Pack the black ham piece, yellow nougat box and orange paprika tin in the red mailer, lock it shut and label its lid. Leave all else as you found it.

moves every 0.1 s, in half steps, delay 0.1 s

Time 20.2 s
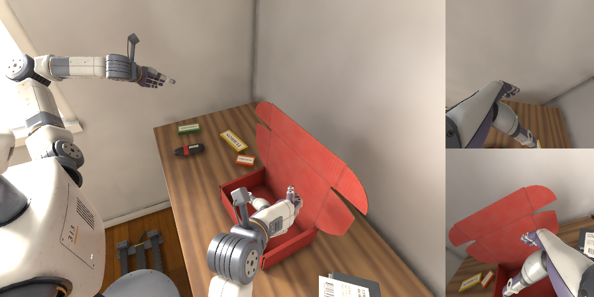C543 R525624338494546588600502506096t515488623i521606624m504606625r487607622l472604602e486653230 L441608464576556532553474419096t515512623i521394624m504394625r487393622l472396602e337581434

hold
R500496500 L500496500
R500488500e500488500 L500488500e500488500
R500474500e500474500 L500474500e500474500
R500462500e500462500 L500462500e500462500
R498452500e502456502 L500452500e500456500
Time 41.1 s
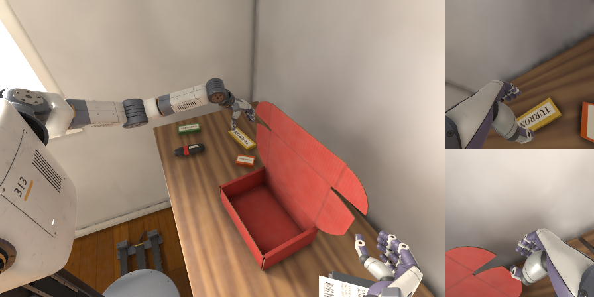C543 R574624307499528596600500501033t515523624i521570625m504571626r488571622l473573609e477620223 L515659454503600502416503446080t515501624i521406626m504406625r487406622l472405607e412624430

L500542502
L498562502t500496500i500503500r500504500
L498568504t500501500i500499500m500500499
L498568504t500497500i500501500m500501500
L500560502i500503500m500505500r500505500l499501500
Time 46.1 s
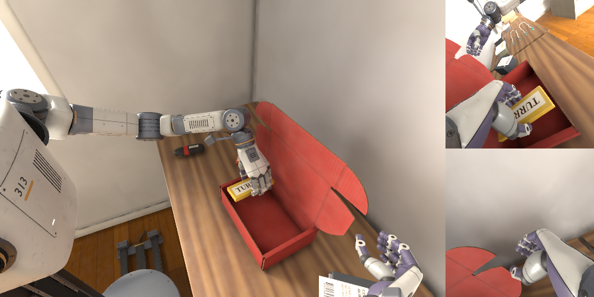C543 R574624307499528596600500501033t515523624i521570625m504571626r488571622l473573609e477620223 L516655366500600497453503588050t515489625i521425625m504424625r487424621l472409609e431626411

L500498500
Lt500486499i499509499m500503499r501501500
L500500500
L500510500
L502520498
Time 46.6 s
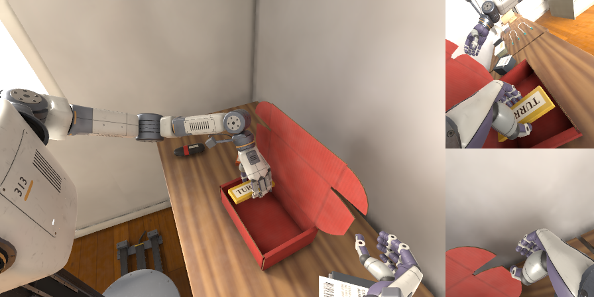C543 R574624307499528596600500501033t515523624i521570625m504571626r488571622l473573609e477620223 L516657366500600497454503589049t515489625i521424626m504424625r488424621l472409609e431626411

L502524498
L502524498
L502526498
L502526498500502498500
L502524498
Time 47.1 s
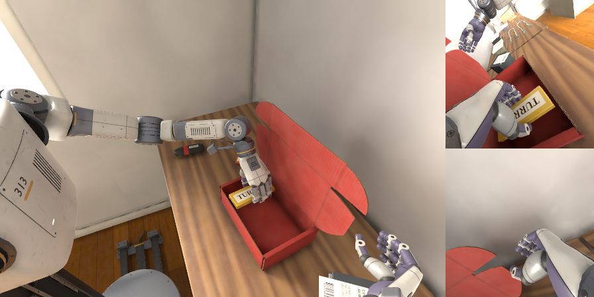C543 R574624307499528596600500501033t515523624i521570625m504571626r488571622l473573609e477620223 L517663365500600497454503589049t515489625i521424626m504424625r488424621l472409609e431628409

L502524498
L502524498
L502524496
L503524496
L502524498
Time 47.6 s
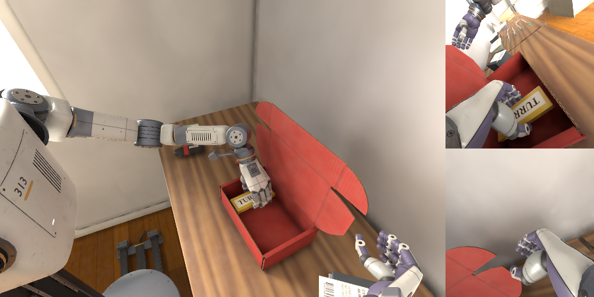C543 R574624307499528596600500501033t515523624i521570625m504571626r488571622l473573609e477620223 L518670365501600496455504589049t515489625i521424626m504424625r488424621l472409609e430630407

L502524498
L502526498
L504524498
L502524498500502500500t500490499i500507499m500502499r500501500
L502524498t500497500i500502500m500501500r500501500
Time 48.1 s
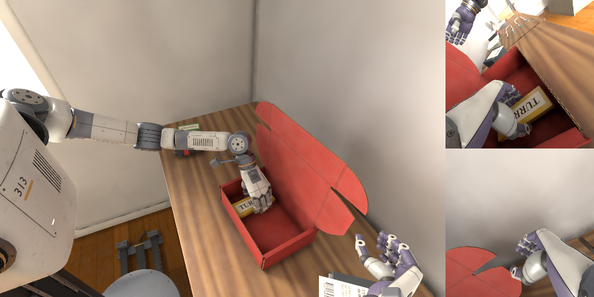C543 R574624307499528596600500501033t515523624i521570625m504571626r488571622l473573609e477620223 L518677364501600497455504589049t515489625i521424626m504424625r488424621l472409609e430632405

L502524498t500501500i500499500m500499500r500499500l500499500
L502514498t500503500i500497500m500497500r500496500l500497499
L500504500t500504500i500495500m500495500r500494500l500495498
Lt500507500i500488500m500490501r500490500l500495498
Li500491500l500499499
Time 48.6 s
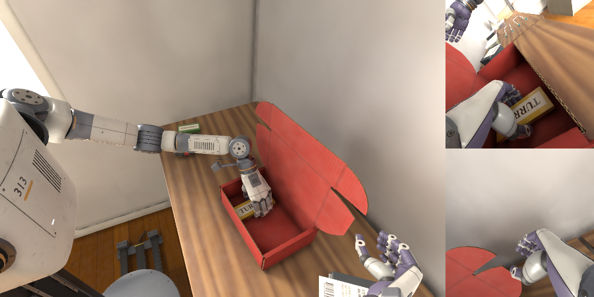C543 R574624307499528596600500501033t515523624i521570625m504571626r488571622l473573609e477620223 L519681364501600496455504589058t515493625i521420626m504420625r488419621l472406608e431633403

Lt500501499m500494500l500503501
Lt500498500l500505502
L500496500t500505500i500492500m500491500r500491500l500495498
L500478498504496498500t500513500i500488500m500485500r500484500l500489495
L500458496505494495500
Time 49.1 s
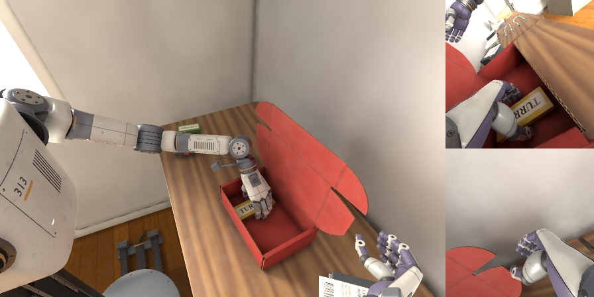C543 R574624307499528596600500501033t515523624i521570625m504571626r488571622l473573609e477620223 L519680364501600497455503589075t515498625i521408626m504408626r488409622l473408608e431633403

L497444494505492495500l499493497
L497438494505490495500i500496500
L497432492507488495500
L493426493507484493500
L487412493509480491500e495482529
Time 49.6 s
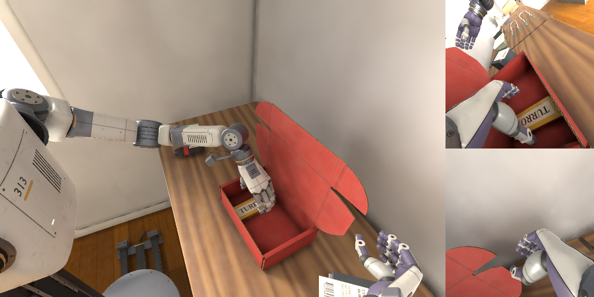C543 R574624307499528596600500501033t515523624i521570625m504571626r488571622l473573609e477620223 L518664362506600503447500585096t515508624i521398625m504398625r488397621l472399604e429631408

L482408500511476489500
L474416515512472486500
L464432533512468486500
L457454558509466489500
L453474578507468489500
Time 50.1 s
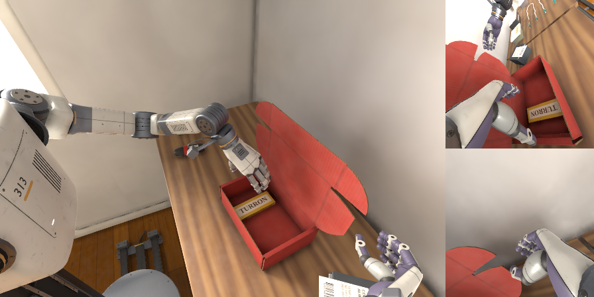C543 R574624307499528596600500501033t515523624i521570625m504571626r488571622l473573609e477620223 L512643367515598516428500569096t515508624i521398625m504398625r488397621l472399604e426627416

L454494590505470491500
L459506596503472494500
L466518599501474494500
L469524598502476496500
L478530599500474498500
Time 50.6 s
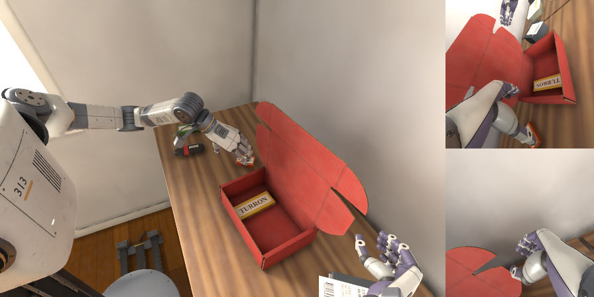C543 R574624307499528596600500501033t515523624i521570625m504571626r488571622l473573609e477620223 L501644392517596523412504548096t515508624i521398625m504398625r488397621l472399604e408629429

L490534598500474498500
L507540596498476498500
L526544585496478498500
L553544554498486500500
L571540524
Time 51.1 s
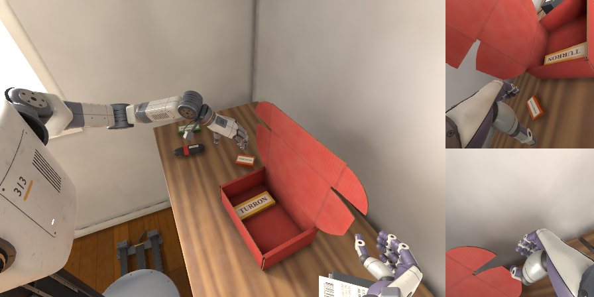C543 R574624307499528596600500501033t515523624i521570625m504571626r488571622l473573609e477620223 L501652414514596524405506529096t515508624i521398625m504398625r488397621l472399604e396629434

L567526502
L548516494
L524506495
L506502497
L500500498500500498500
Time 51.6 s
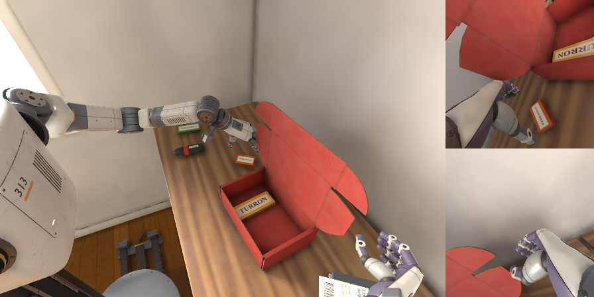C543 R574624307499528596600500501033t515523624i521570625m504571626r488571622l473573609e477620223 L514659417513596525404506527096t515508624i521398625m504398625r488397621l472399604e406630428

hold
hold
hold
L500522502t500497500i500503500m500503500r500503500l500501501
L503544506t500495501i500503501m500501500
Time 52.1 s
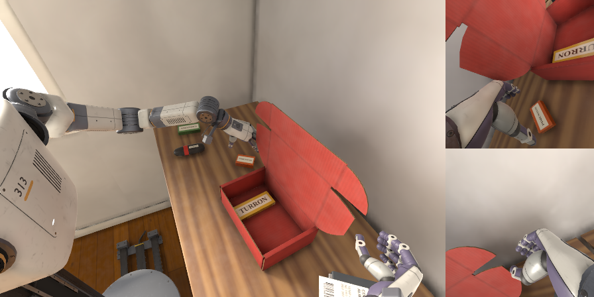C543 R574624307499528596600500501033t515523624i521570625m504571626r488571622l473573609e477620223 L514659417514596525404507527096t515508624i521398625m504398625r488397621l472399604e406630428

L503562506t500498500i500502500m500502500
L505566507500498500500t500496501i500502500m500501500
L503568506t500501500i500501500
L503560506t500496500i500503500m500505500r499506500l500501501
L502546504t500498499i500504500m500505500
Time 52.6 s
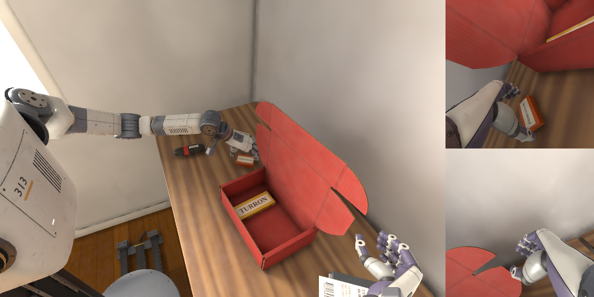C543 R574624307499528596600500501033t515523624i521570625m504571626r488571622l473573609e477620223 L515675418513596525404506526088t515504625i521401626m504400625r488400621l472400605e405634425

L502532504m500505500r500506500l500502501
L500516502t500497499i500503499m500505500r500506500l500505502
L500506500t500495500i500503500m500505500r500506500l500505502
Lt500494500i500504500m500505500r500506500l500505502
Lt500493500i500505500m500505500r500506500l500506501
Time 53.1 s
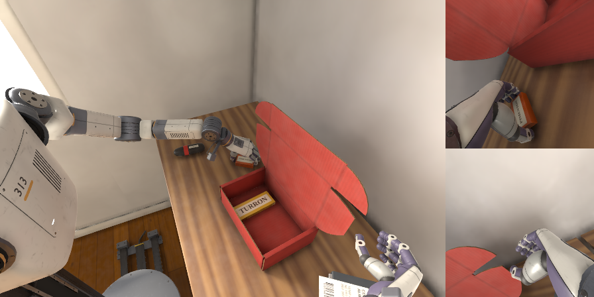C543 R574624307499528596600500501033t515523624i521570625m504571626r488571622l473573609e477620223 L515681419513596525404506526076t515499624i521408625m504409625r487410621l473409609e405636423

Lt500497500m500505500r500505500
Lt500499500i500504500m501500500r500500501l500503500
Lt500493501i500501500m500501500r500501500l499498499
Lt500487501i500502501
Lt501483500i500504500m500503499
Li500506500m500504500
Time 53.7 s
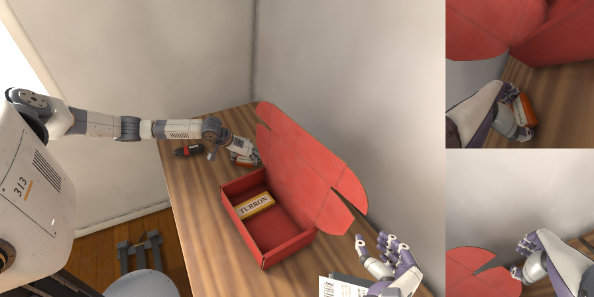C543 R574624307499528596600500501033t515523624i521570625m504571626r488571622l473573609e477620223 L515681419513596525404506526072t515497624i521410626m504410625r487413621l473417611e405636423

Li500507500r501503500
Lt500487500m500505500
L498498500500502500500
L490484499500506500500
L479466496500512498500
L465448490500516498500
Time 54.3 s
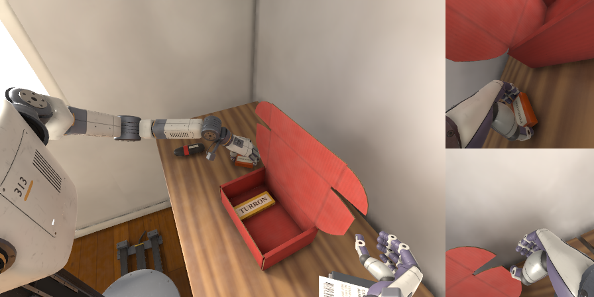C543 R574624307499528596600500501033t515523624i521570625m504571626r488571622l473573609e477620223 L515680419513596525404506528071t515496624i521410625m504410625r488414621l473417611e404636424

L451438482498520498500
L448432466498522500500
L452430451500522500500
L466428434500524500500
L481432424498524500500
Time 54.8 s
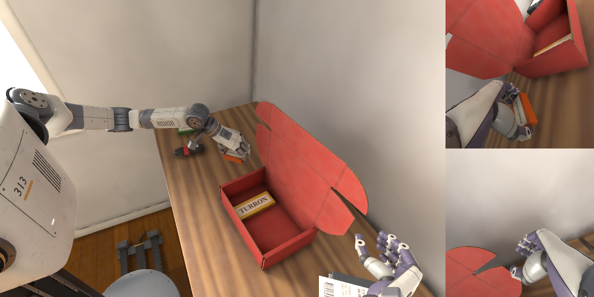C543 R574624307499528596600500501033t515523624i521570625m504571626r488571622l473573609e477620223 L504664412519596522411508544071t515496624i521410625m504410625r488414621l473416611e395631432

L498440414498524500500
L511452410500524500500
L525462408500524500500
L537470407500524500500
L546482410500526500500
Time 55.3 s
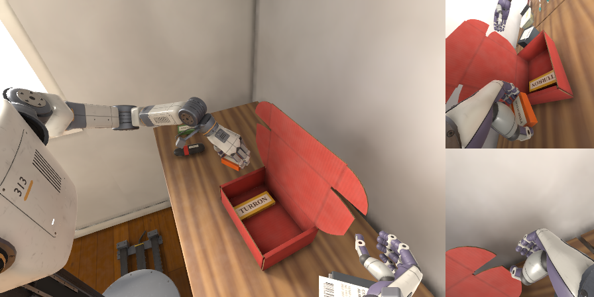C543 R574624307499528596600500501033t515523624i521570625m504571626r488571622l473573609e477620223 L504650389524596517423508563071t515496624i521410625m504410625r488414621l473416611e404629430

L550496411500526500500
L549516422500526502500
L545534436500526500500
L531540458500522500500
L517536476500514500500
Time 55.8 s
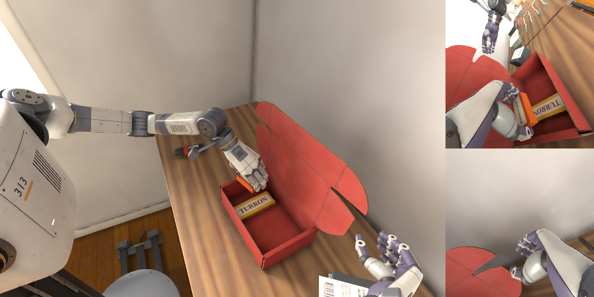C543 R574624307499528596600500501033t515523624i521570625m504571626r488571622l473573609e477620223 L516651368526596511440507579071t515496624i521410625m504410625r488414621l473416611e422629419

L507518491
L502506498500502498500
hold
L500500500
L500504500
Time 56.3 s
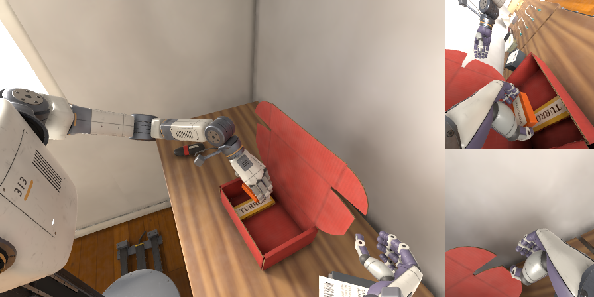C543 R574624307499528596600500501033t515523624i521570625m504571626r488571622l473573609e477620223 L519656365527596510445507583071t515496624i521410625m504410625r488414621l473416611e424630416

L502522500500504500500
L502540498500510502500
L502546496500510502500
L502540498500508500500
L500534500500506500500
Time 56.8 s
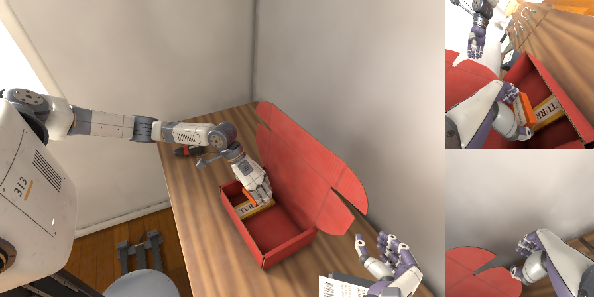C543 R574624307499528596600500501033t515523624i521570625m504571626r488571622l473573609e477620223 L519663364527596508449507586071t515496624i521410625m504410625r488414621l473416611e423631415

L500528502500504500500
L500524500
L498524500500504500500
L498524500
L500526500500504500500t500490500i500506500m500504499r499501500
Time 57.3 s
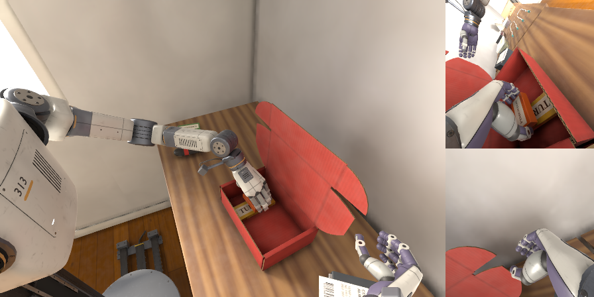C543 R574624307499528596600500501033t515523624i521570625m504571626r488571622l473573609e477620223 L519670364527596507453507588071t515496624i521410625m504410625r488414621l473415611e422633413

L500526500t500497500i500502500m500501500r500501500l500499500
L500522500500502500500t500501500i500499500m500499500r500499500
L498514500500502500500t500503500i500497500m500497500r501496500l500497499
Lt500505500i500495500m500495500r500494500l500495499
Lt500508500i500492500m500493500r500487500l500491497
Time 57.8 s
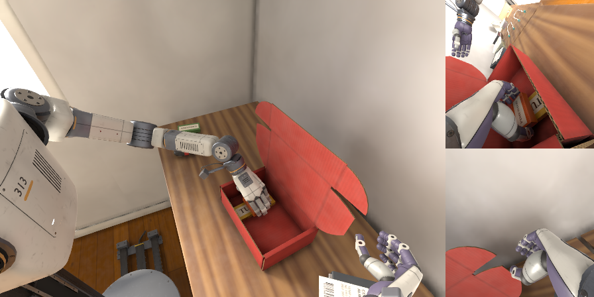C543 R574624307499528596600500501033t515523624i521570625m504571626r488571622l473573609e477620223 L519676364527596506455507589074t515498624i521409625m504408625r488414621l473414610e422635412

Lt500505500i500495500m500496500r500487500
Li500498500r500493500l499492497
Lr500499500
L500496500t500499500r500504500l500498499
L500478500t500494501i500503501m500501500
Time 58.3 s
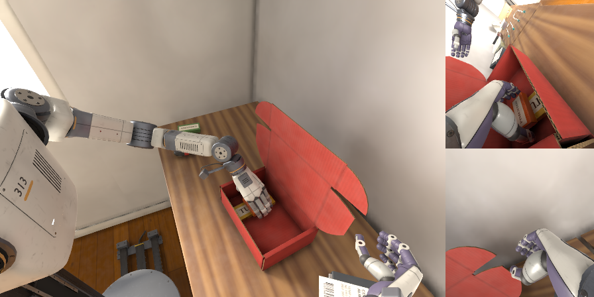C543 R574624307499528596600500501033t515523624i521570625m504571626r488571622l473573609e477620223 L519676364527596506455507589087t515504624i521402625m504403625r488401621l472404606e421635412

L498456502t500499500i500501500m500500499
L496442502t500494501i500503500m500501500
L496436502t500491501i500505500m500503500
L493422505t500501500i500501500m500501501
L487408510i500499500m500501500
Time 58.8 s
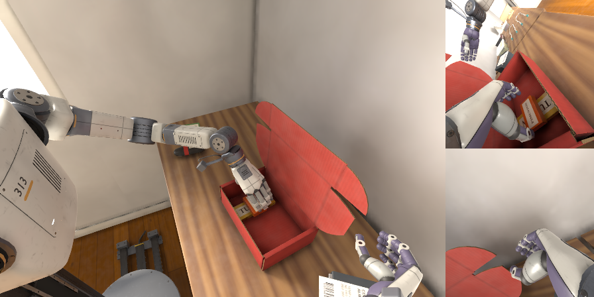C543 R574624307499528596600500501033t515523624i521570625m504571626r488571622l473573609e477620223 L518665364527596507455507589078t515498625i521406626m504404625r488404621l472404606e423631415

L482400514t500506499
L474400521
L469404528496500500500
L464408537490500501500
L455416548484500500500
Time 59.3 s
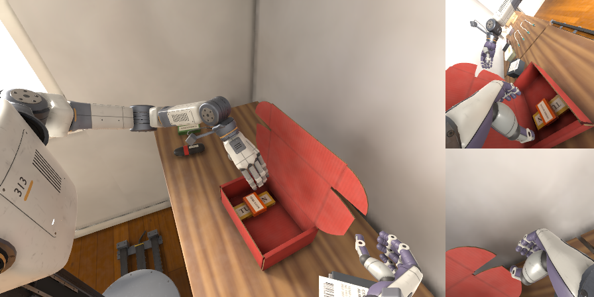C543 R574624307499528596600500501033t515523624i521570625m504571626r488571622l473573609e477620223 L513640369528596506455508589082t515502625i521405626m504405625r488404621l472404606e423623423

L447428559480502498500
L438450570478502499500
L435466578476502499500
L433488583480502498500
L433504583484502498500
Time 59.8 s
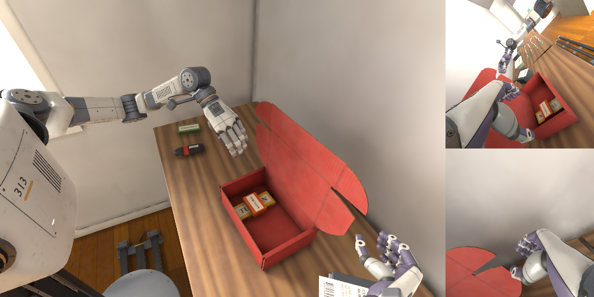C543 R574624307499528596600500501033t515523624i521570625m504571626r488571622l473573609e477620223 L498623384529595488456524587082t515502624i521405626m504405625r488404621l472404606e408620435

L433520583488502499500
L435530580492504499500
L437540580498506498500
L439546576
L440550572504504500500
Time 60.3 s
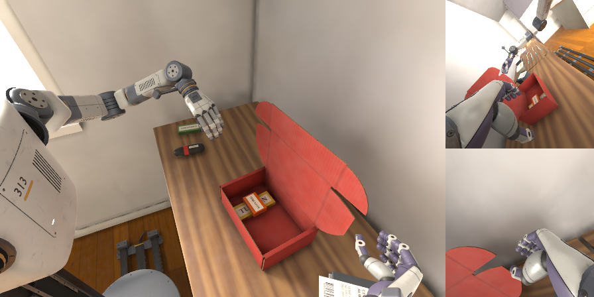C543 R574624307499528596600500501033t515523624i521570625m504571626r488571622l473573609e477620223 L481628405531593478460534585082t515502624i521405626m504405625r488404621l472404606e384621441

L442554569510506499500e435480510
L442558569514508500500
L444560567518508502500
L443560565522508501500
L443560561528510501500
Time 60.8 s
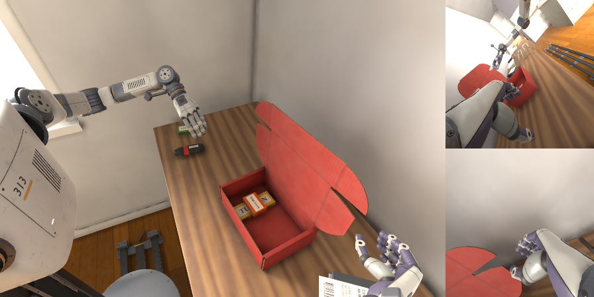C543 R574624307499528596600500501033t515523624i521570625m504571626r488571622l473573609e477620223 L465643424530594485465526590082t515502624i521405626m504405625r488404621l472404606e367617443

L446560557530510500500
L451554548531508502500
L462542535525506503500
L475528523518506502500
L489514511
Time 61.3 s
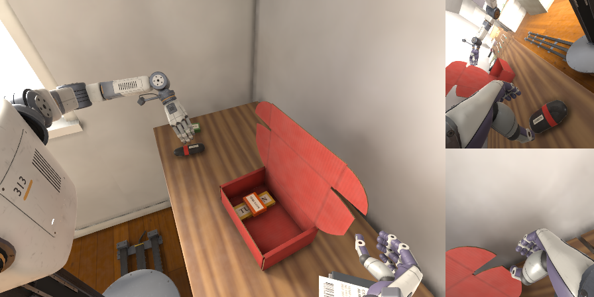C543 R574624307499528596600500501033t515523624i521570625m504571626r488571622l473573609e477620223 L452657439529595506472502596082t515502624i521405626m504405625r488404621l472404606e356610444

hold
L500500500
hold
hold
hold
L504522500t500498500m500501500r500505500l500504502
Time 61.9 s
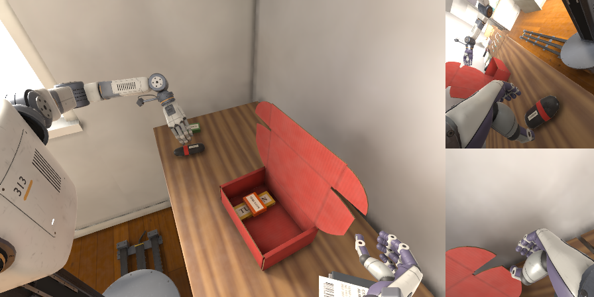C543 R574624307499528596600500501033t515523624i521570625m504571626r488571622l473573609e477620223 L450659440529595509474499596082t515502624i521405626m504405625r488404621l472404606e354609444

L508544499502502500500t500494501i500502500m500502500
L510562499t500499500i499500500m500501500
L510566501t500495500i500503500m500502500r500503500l500503501
L508568501t500498499i500504500m500505500r500505500l500504501
L506558501t500497500r500505500l500504501
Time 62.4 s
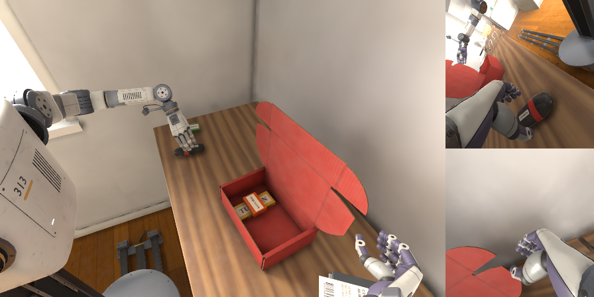C543 R574624307499528596600500501033t515523624i521570625m504571626r488571622l473573609e477620223 L452672440529595510474498597075t515497625i521407626m504407625r488410621l472409608e357616442

L504544502t500496500i500504500m500505500r500505500l500506501
L502534500t500495500i500504500m500505500r500505500l500506500
L502518500t500496500i500504500m500505500r500505500l500505500
Lt500496500i500504500m500505500r499505500l500504500
Lt500496500i500504500m500505500r499505500l500505500
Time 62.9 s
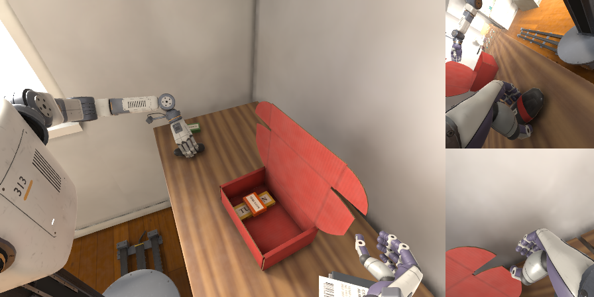C543 R574624307499528596600500501033t515523624i521570625m504571626r488571622l473573609e477620223 L453681440529595510474498597063t515492625i521413626m504415625r488418621l473417609e360622439

Lt500496500i500504500m500505500r500505500
Lt500496500i500504500m500499500r500505500l500504500
Lt500501500i500504500r500505500l500505500
Li500505500m500498500r500501500
Lt500499500i500500499m500501500r500499500l500497500
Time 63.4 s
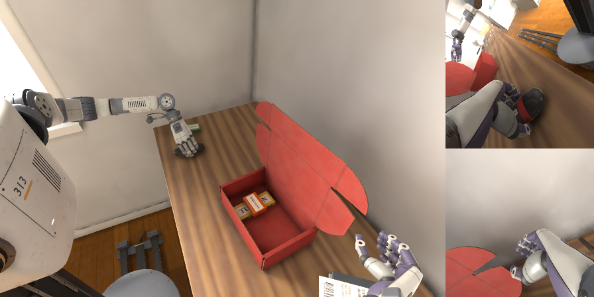C543 R574624307499528596600500501033t515523624i521570625m504571626r488571622l473573609e477620223 L453681440529595510474498597057t515490625i521418626m504416625r487424622l472424609e360622439

Lt500492500i500501500m500502500
Lt500487499i500502500m500504500r500499500
Lt500485499i500506500r500501500
Lt500488498m500504499r500503500
Lt500487498i500509499m500506499l500502500
hold
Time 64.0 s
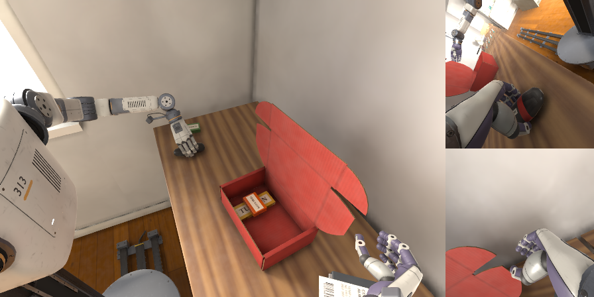C543 R574624307499528596600500501033t515523624i521570625m504571626r488571622l473573609e477620223 L453681440529595510474498597054t515486624i521418625m504418625r487423622l472420609e360622439

hold
L510488487
L525474471
L544468450
L559466435
L567464423
